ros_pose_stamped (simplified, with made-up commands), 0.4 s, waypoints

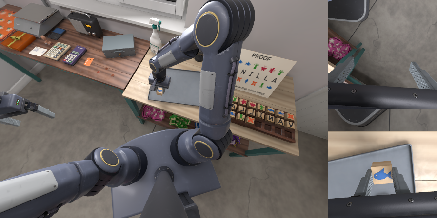R 425 -92 86, 0 1 -100, 50 87 1, 36. L 289 413 294, 0 0 -100, 0 100 0, 110. Base. Head -14 66. Camera 30 -14 709, 39 -10 -91, -25 -97 0
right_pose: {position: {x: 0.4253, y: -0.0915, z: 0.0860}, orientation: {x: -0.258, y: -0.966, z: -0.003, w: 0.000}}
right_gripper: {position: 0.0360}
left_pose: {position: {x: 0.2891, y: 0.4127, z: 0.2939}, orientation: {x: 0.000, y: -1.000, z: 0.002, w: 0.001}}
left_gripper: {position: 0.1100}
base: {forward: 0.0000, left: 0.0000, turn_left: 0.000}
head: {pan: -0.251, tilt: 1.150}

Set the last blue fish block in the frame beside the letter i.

right_pose: {position: {x: 0.3464, y: -0.2156, z: 0.0862}, orientation: {x: -0.087, y: -0.996, z: 0.000, w: -0.001}}
right_gripper: {position: 0.0291}
left_pose: {position: {x: 0.2890, y: 0.4124, z: 0.2941}, orientation: {x: 0.000, y: -1.000, z: 0.001, w: 0.000}}
